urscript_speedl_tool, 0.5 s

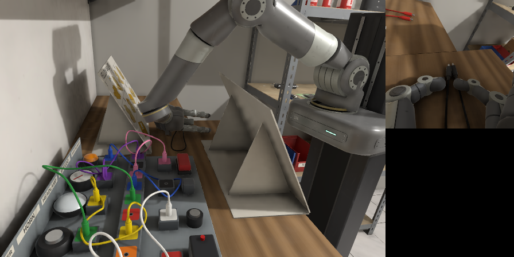R -36 392 981, 26 52 81, 96 -20 -17, 14, tips 0 -20 158, 30 124 157, 0 17 160, -30 125 157. Base. Camera 1267, 2 38 93, 100 -6 0

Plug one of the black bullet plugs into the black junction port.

speedl(in_tool([0.000, 0.000, 0.001, 0.00, 0.00, 0.00]), a=5)
rq_move(255)
set_thumb([0.000, 0.010, 0.001])
set_index([0.000, 0.000, 0.000])
set_middle([0.000, -0.015, 0.000])
set_ring([0.000, 0.000, 0.000])
set_base([0.000, 0.000, 0.000])
